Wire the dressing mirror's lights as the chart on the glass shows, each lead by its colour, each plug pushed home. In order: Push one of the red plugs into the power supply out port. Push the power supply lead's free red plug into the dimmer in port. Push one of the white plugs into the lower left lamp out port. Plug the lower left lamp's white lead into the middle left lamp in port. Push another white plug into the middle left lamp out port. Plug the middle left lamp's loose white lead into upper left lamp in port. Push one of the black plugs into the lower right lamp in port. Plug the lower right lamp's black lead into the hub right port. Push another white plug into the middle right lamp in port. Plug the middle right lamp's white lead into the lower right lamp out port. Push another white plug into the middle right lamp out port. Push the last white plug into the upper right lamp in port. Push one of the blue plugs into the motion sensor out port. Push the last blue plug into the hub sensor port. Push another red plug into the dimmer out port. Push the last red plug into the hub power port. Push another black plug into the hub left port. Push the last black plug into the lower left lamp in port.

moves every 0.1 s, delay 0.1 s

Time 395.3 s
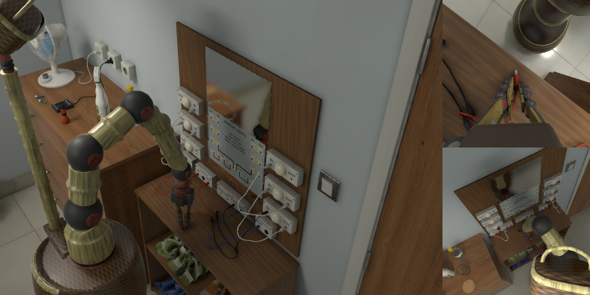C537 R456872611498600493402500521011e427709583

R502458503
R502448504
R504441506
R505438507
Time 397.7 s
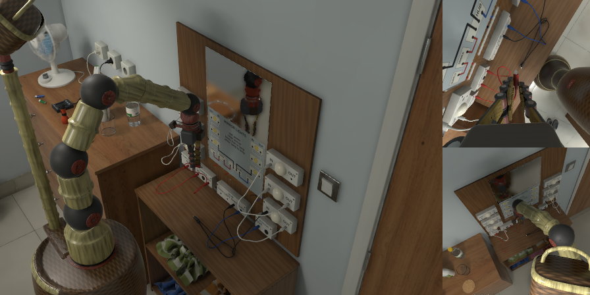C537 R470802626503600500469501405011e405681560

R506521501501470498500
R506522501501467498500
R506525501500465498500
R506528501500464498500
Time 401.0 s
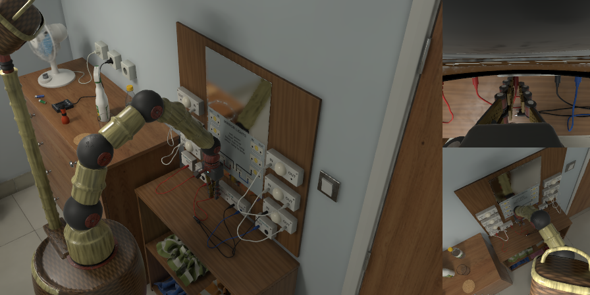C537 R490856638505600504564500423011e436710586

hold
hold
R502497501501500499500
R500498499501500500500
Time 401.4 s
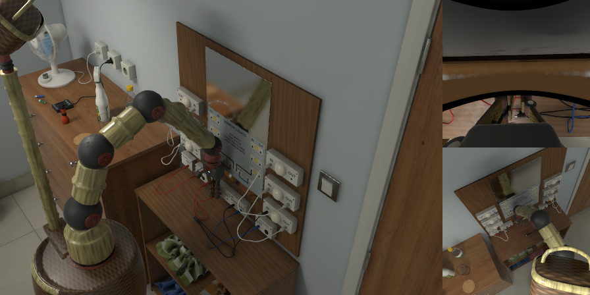C537 R491856638505600504564500423011e436711586

R499499498
R499499497500500500513
hold
hold
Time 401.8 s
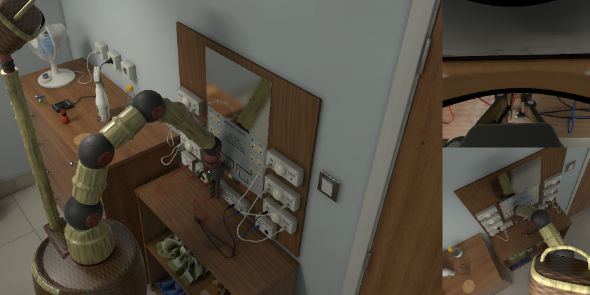C537 R491856638505600504564500423011e436710586

hold
hold
hold
hold
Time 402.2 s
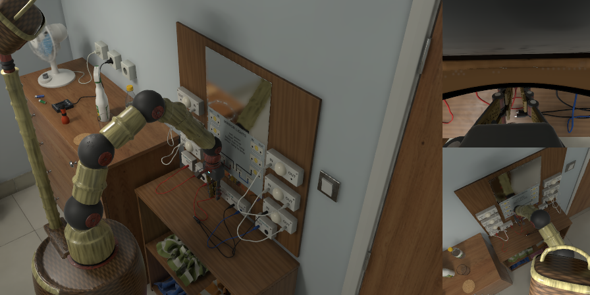C537 R491856638505600504564500423021e436710586

hold
R499496499
R496488496
R491478491500498500500
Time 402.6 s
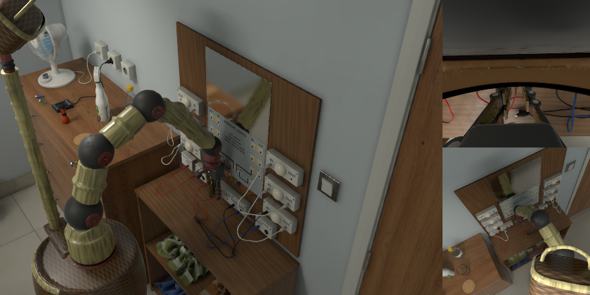C537 R491855638505600504564500423024e436710586

R485474483500492500500
R480476476500484500506
R480487473499475501500
R483497474499468501500
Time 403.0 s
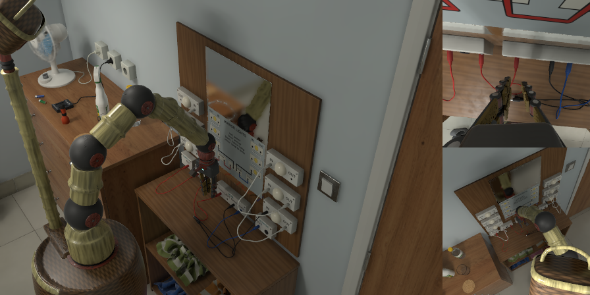C537 R484846630505600505576500435024e429701579

R486506477499465501500
R488508479499465500500
R489510480499464500500
R490510482499463501500
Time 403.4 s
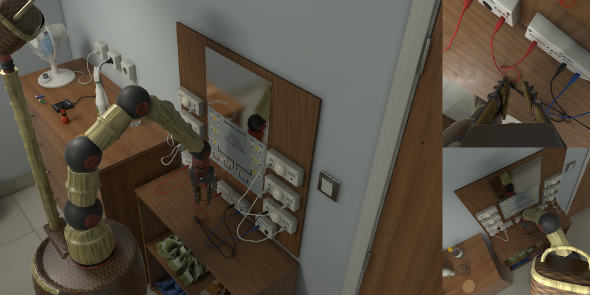C537 R478849621502600505598499482030e427699574

R491511484500463501500
R494510487501463500500
R495510490501465500500
R496510493501467500500
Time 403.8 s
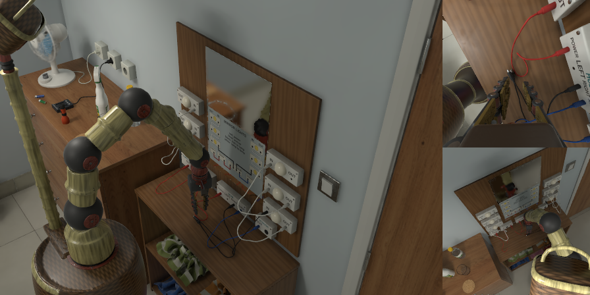C537 R475854615498600505593500536030e428700573

R497511496501473500500
R497512497501480500500
R498513498500488500500
R499512499
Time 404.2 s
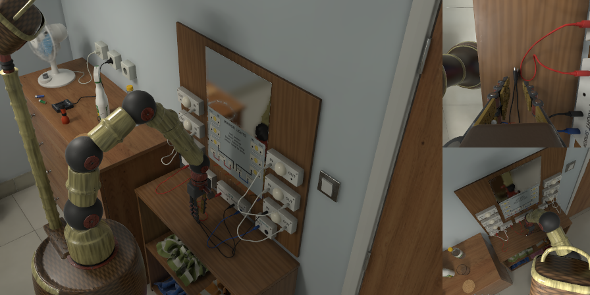C537 R473860614496600505574500567030e430703574

R500507499500499500500
hold
hold
hold
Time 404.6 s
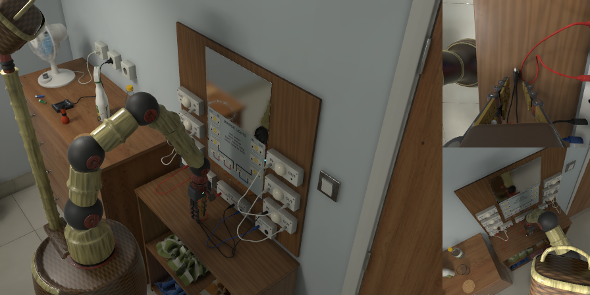C537 R473863614496600504573500569030e432706575

hold
hold
R499506500500500500492
R498513500
R498515499
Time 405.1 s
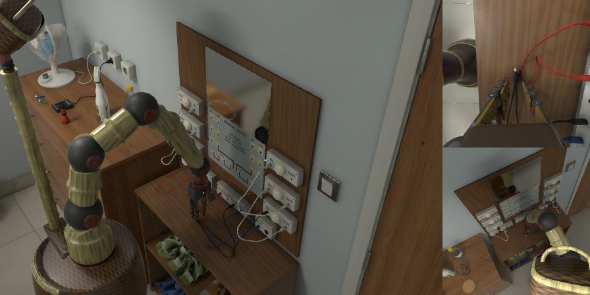C537 R473864614496600504573500568030e433706576

R500511499
R500505499
hold
hold
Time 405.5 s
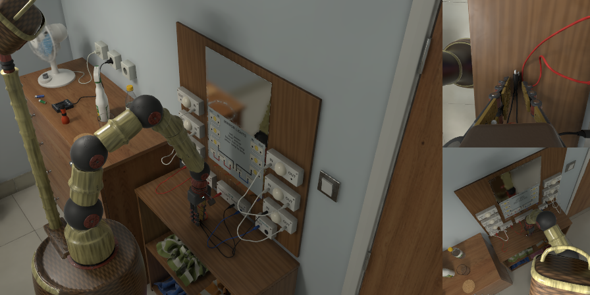C537 R473869614496600504573500568023e435710578

R500498499501499500478
R500499499
R500499499500500500500
hold
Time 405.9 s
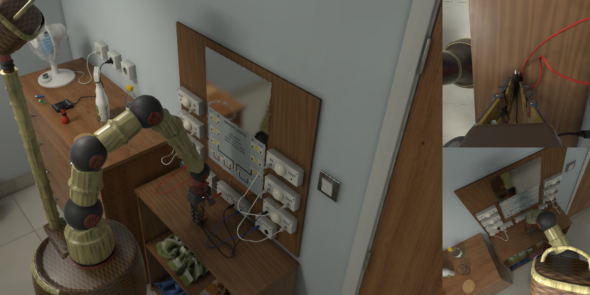C537 R473869614496600505572500569012e435710578

hold
hold
hold
hold
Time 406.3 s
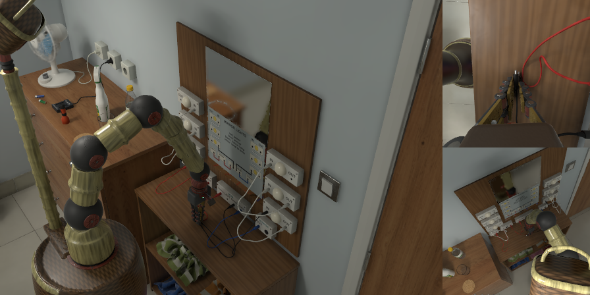C537 R473869614496600505572500569011e435710578

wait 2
R499489498500503500500
R499480498500507500500
R499477497500513499500
R498482495499519500500
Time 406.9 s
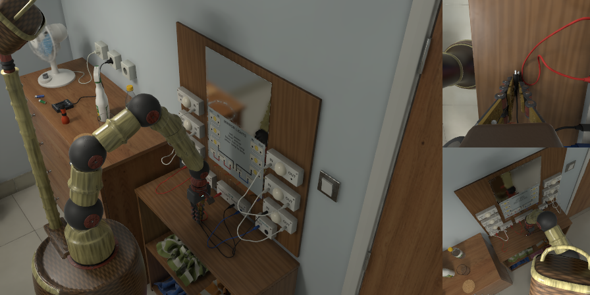C537 R473865614496600505576500565010e433707576

R499486495499521500500
R500489496499521500500
R501491496500519500500
R502492497500517500500
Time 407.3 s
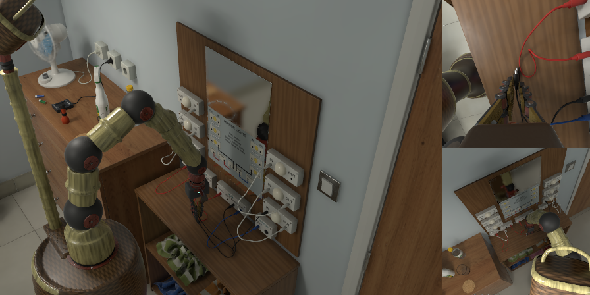C537 R472860612498600505592500540010e430703574

R504493498500516500500
R505495499499516500500
R506496501499517500500
R507497502500518499500
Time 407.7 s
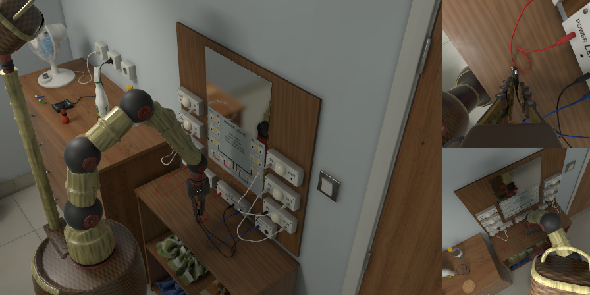C537 R474857612499600505599500516010e429701573

R508496503501520499500
R508496504501522499500
R509497505501524499500
R510498505501526500500
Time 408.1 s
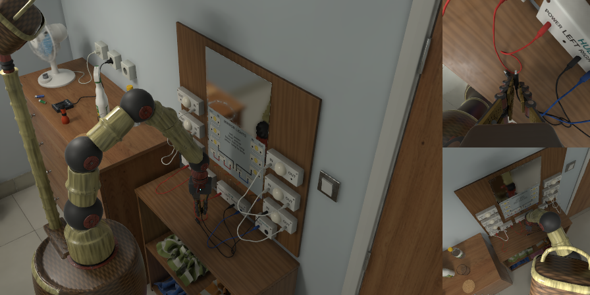C537 R477856614502600505599499486010e429701573

R511498506501528500500
R512498507501530499500
R514498509501532499500
R516497511502530499500
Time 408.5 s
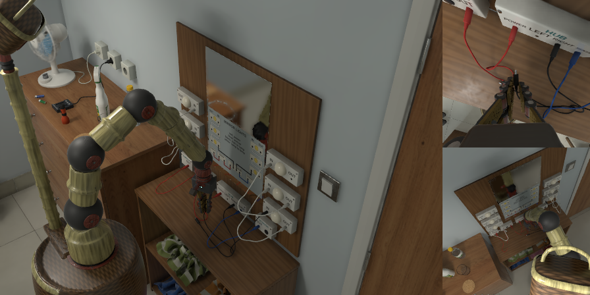C537 R482856617504600505585499447010e431702575

R520498513502521500500
R522498516501511500500
R520499514
R515498511501501499500
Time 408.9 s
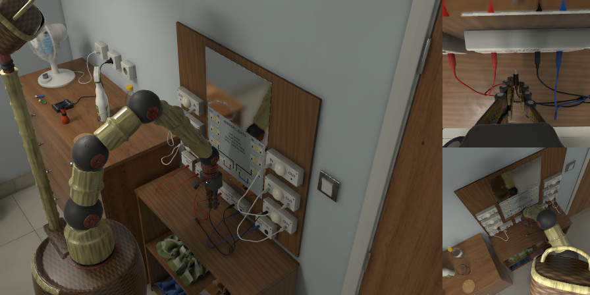C537 R490856623506600505564500423011e435706578

R507498505
hold
hold
R500498499500500500500
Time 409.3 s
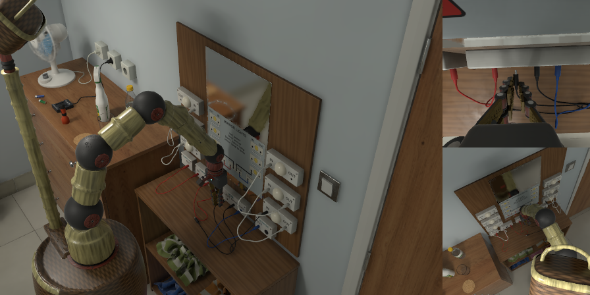C537 R494856626507600505563500422011e437707579

R500499499
hold
R502499500
R504498501
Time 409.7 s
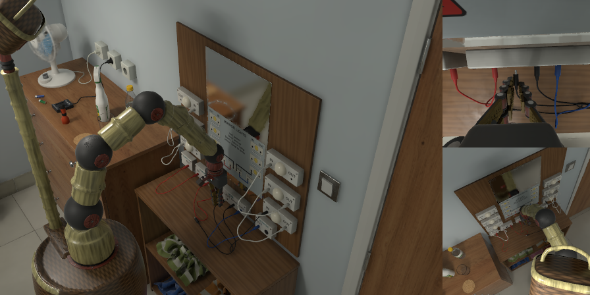C537 R494856626507600505563500422011e437707580

R504498502
R504498503501500499500
R504499502
R504499502
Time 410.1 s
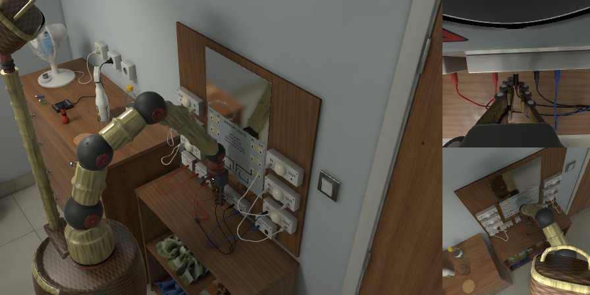C537 R496856627507600506563500422011e438708580

R504498502
R504498502
R504498502
R504498502
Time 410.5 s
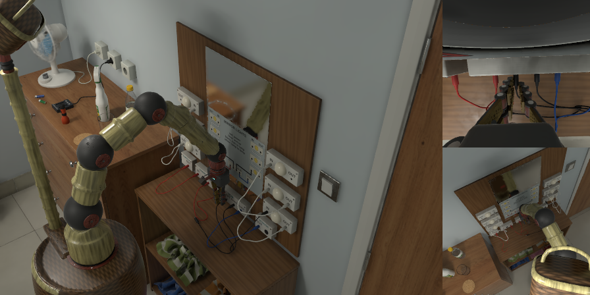C537 R497856628507600505563500422011e438709581

hold
hold
hold
R504497502
R505497503
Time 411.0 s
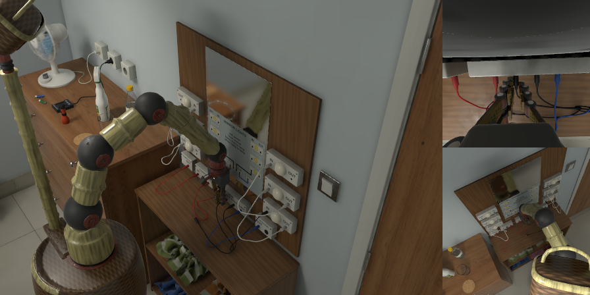C537 R497856628507600505563500422011e439709581

R506497504501500498500
R508497504
R508496505
R509496506
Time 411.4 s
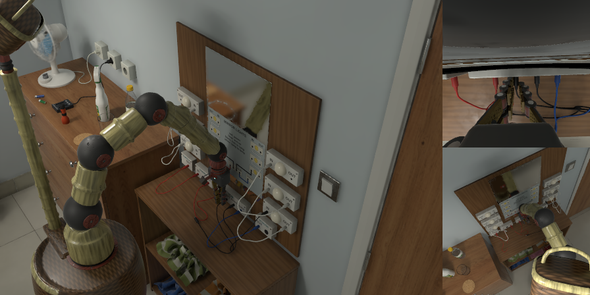C537 R498856629507600505563499422011e439710581

hold
hold
R504498501501500499500
R501499500500500500500
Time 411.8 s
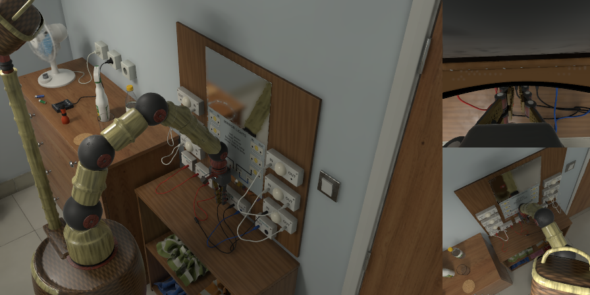C537 R498856629507600505563499422011e439710582

R500499499
R500499498500500500513
hold
hold
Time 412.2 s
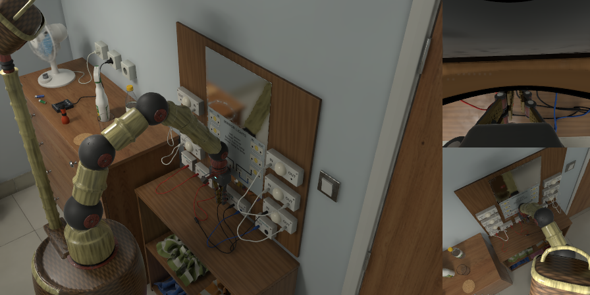C537 R498856629506600504563499422011e439710582

hold
hold
hold
R498497498
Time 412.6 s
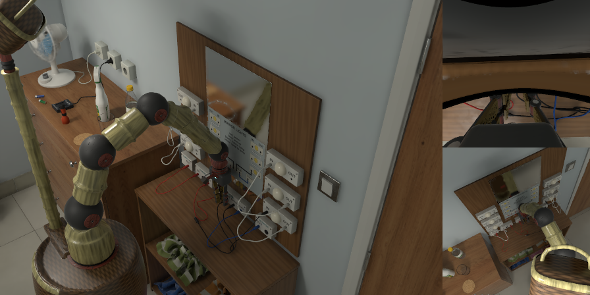C537 R499856629506600504563499422024e439710582

R494488496
R490479492500498500500
R481475485500491500500
R473480479499483501506
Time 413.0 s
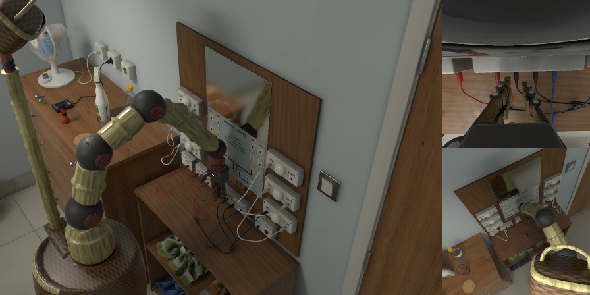C537 R495851627506600504565499424024e436706579

R472491478499475501500
R476503480499469501500
R479510483498466501500
R481511485499464501500
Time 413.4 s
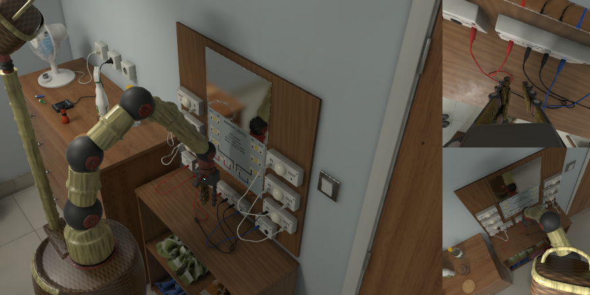C537 R484849618504600505589499455029e429700574

R483511487500463501500
R486511487500463501500
R488511489500465501500
R490512492500468501500
